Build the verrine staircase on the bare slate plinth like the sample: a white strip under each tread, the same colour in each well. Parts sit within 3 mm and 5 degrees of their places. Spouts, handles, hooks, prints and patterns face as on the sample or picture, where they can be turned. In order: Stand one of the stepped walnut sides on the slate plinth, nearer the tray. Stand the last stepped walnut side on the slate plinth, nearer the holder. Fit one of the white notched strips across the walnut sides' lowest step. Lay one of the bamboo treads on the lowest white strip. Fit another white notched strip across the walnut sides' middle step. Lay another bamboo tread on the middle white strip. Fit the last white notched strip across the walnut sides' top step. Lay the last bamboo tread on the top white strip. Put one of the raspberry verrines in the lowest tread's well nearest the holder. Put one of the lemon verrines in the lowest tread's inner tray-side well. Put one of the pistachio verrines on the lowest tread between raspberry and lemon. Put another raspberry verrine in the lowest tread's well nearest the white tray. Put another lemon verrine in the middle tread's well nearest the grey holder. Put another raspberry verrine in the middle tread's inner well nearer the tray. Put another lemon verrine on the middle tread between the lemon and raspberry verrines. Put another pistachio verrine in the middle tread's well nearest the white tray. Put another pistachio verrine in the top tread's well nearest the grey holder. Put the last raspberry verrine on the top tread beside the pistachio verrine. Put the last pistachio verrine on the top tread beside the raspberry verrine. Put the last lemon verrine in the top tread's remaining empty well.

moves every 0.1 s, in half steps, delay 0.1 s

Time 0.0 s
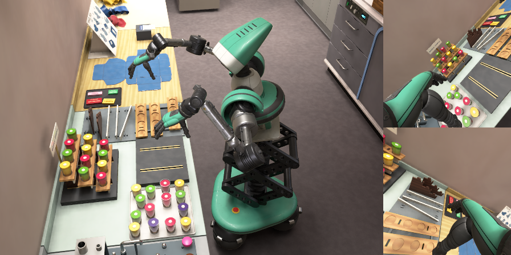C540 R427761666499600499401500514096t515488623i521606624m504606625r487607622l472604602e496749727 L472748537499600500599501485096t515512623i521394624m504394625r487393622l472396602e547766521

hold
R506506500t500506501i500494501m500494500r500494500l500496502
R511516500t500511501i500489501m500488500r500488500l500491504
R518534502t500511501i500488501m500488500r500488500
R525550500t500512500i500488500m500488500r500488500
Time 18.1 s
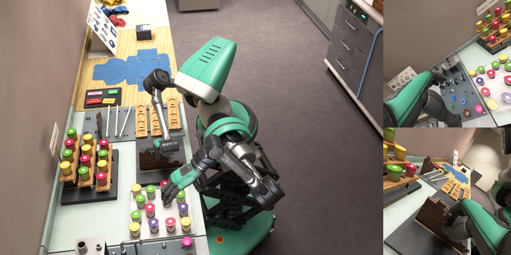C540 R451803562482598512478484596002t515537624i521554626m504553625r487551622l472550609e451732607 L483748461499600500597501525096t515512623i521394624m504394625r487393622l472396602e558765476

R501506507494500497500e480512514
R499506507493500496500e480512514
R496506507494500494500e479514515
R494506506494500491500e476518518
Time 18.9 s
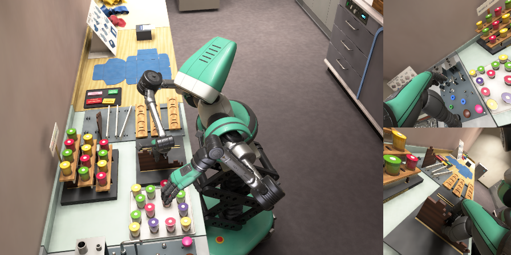C540 R449806564491600504477494597002t514537624i521554626m504553625r487551622l472550609e443738615 L483748461499600500597501525096t515512623i521394624m504394625r487393622l472396602e558765476

R499500501500500497500
hold
R500500500500500500500
Rt500509497i500494498m500498499
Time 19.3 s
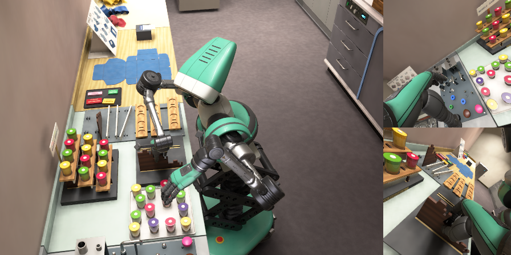C540 R449806564493600504477495597002t514537624i521554626m504553625r487551622l472550609e442739615 L483748461499600500597501525096t515512623i521394624m504394625r487393622l472396602e558766475

Rt500502500i500499500m500499500r500499500e497506500
Rt500499500i500501500m500501500r500501500l500501500
Rt500499500i500501500m500502500r500502500l500502500e494508503
Rt500498500i500502500m500503500r500503500l500503500
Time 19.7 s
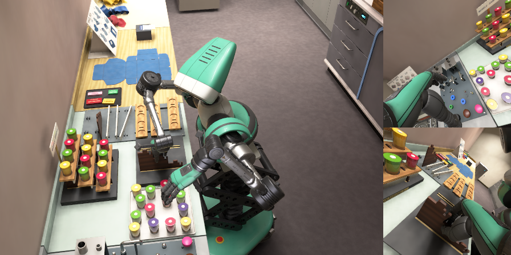C540 R449806564493600504477495597005t514535624i521555626m504554626r487552622l472550609e442740615 L483748461499600500597501525096t515512623i521394624m504394625r487393622l472396602e558766476

Rt500498500i500503500m500503500r500503500l500503500
R501494501t500494500i500508500m500509500r500508499l500509500
R500474500t500493500i500509500m500510500r500513500l500512500
R500454500t501496500r500511500e513466507
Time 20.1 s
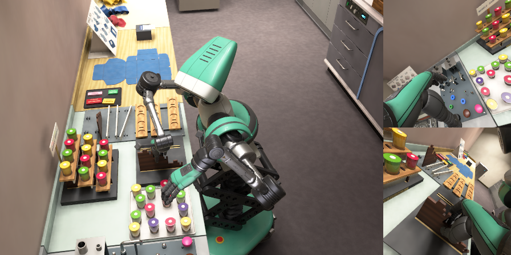C540 R449804564492600504476495597017t514530624i521562626m504562625r487560622l472559609e442739616 L483748461499600500597501525096t515512623i521394624m504394625r487393622l472396602e559765476

R499436501m500503500l500507500e527440510
R496426504500496500500i500500499r500500499l501504500e531432517
R486430514500490500500t500501500m500499500e522440531
R471442528500482500500i500499500r500499500e509454541
